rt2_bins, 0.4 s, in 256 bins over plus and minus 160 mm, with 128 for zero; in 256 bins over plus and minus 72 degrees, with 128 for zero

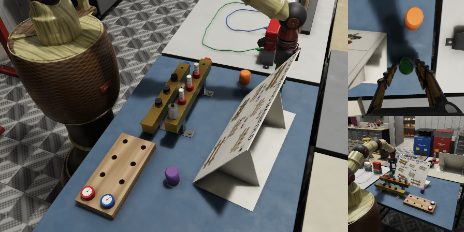R 788 308 50, 0 0 -100, -17 98 0, 60. Base. Camera 1002 -612 859, -42 54 -73, 84 54 -8

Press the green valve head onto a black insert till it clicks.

0 128 128 128 128 128 128 221 128 128 128
